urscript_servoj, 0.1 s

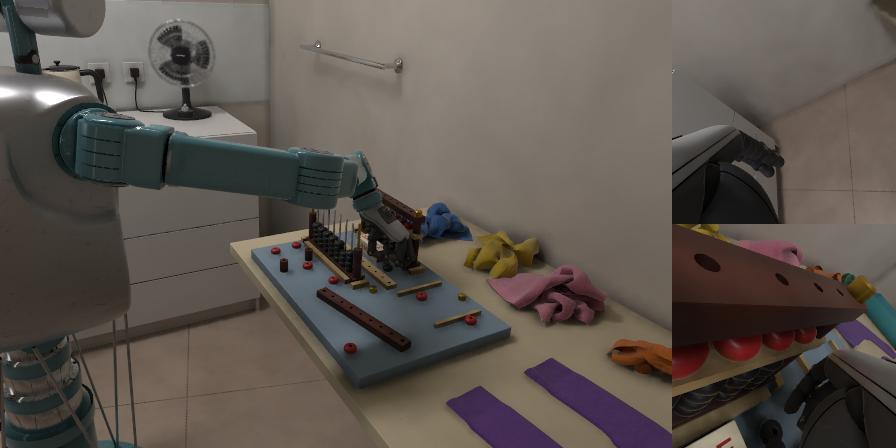R joints 87 47 -93 74 55 -92 120, 570 -441 839, 0 5 -100, 1 -100 -5, 16, tips 17 25 107, 17 69 107, 6 43 74. L joints -24 45 20 144 39 -80 26, 317 345 825, -14 -1 -99, -99 0 14, 96, tips 15 12 123, 21 -106 124, 4 -106 125. Torso joints 259. Base. Camera -330 -959 1385, 74 54 -40, 61 -79 4
servoj([1.5228, 0.8269, -1.6192, 1.2844, 0.9559, -1.6143, 2.0863]) # right
rq_move(213) # right
set_thumb([0.017, 0.025, 0.107]) # right
set_index([0.017, 0.069, 0.107]) # right
set_middle([0.006, 0.043, 0.074]) # right
servoj([-0.4259, 0.7879, 0.3569, 2.5081, 0.6741, -1.3981, 0.4495]) # left
rq_move(0) # left
set_thumb([0.015, 0.012, 0.123]) # left
set_index([0.021, -0.106, 0.124]) # left
set_middle([0.004, -0.106, 0.125]) # left
set_torso([0.259])
set_base([0.000, 0.000, 0.0000])

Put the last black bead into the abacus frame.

servoj([1.5012, 0.8232, -1.6176, 1.2708, 0.9516, -1.5858, 2.0820]) # right
rq_move(211) # right
set_index([0.017, 0.070, 0.108]) # right
set_middle([0.006, 0.043, 0.075]) # right
